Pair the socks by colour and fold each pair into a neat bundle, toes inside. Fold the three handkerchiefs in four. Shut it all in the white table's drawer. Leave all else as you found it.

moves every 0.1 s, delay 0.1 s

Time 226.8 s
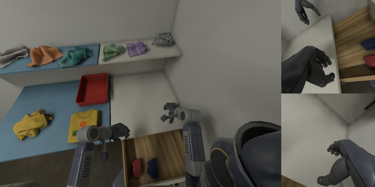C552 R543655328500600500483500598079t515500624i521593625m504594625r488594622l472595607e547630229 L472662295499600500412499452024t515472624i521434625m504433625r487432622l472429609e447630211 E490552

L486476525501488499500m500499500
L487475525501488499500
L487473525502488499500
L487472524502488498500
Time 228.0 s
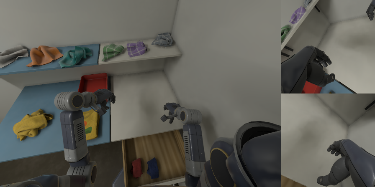C552 R543655328500600500483500598079t515500624i521593625m504594625r488594622l472595607e547630229 L457625329503600508452508412027t515474625i521432626m504432625r487432622l472429609e442631250 E490552

L490471524502488498500
L490472524503488499500
L490473525502487499500
L490473527501487499500
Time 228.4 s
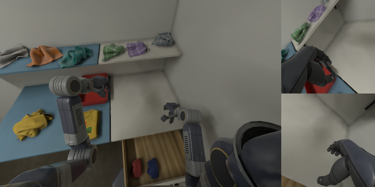C552 R543655327500600500483500598079t515500624i521593625m504594625r488594622l472595607e547630229 L452611342503599512472513405027t515474625i521432626m504432625r487432622l472429609e440626265 E490552

L490473527501488500500
L491472527500488500500
L491470528499488500500
L490470529499489500500
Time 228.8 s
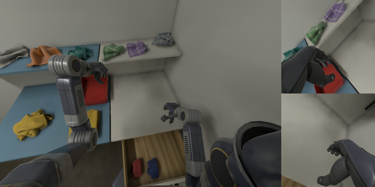C552 R543655327500600500483500598079t515500624i521593625m504594625r488594622l472595607e547630228 L449598355502599512491512401027t515474625i521432626m504432625r487432622l472429609e440617280 E490552

L491473530499489500500
L491477531499488500500
L491482531499488501500
L490490532499489500500
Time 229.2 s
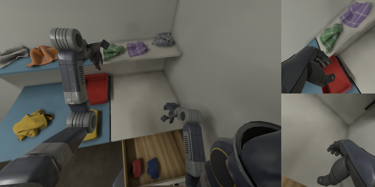C552 R543655327500600500483500598079t515500624i521593625m504594625r488594622l472595607e547630228 L445587369499600509509509401027t515474625i521432626m504432625r487432622l472429609e440603293 E490552

L490496533499491500500
L490500533499493500500
L491502530499494500500
L493503525499496499500
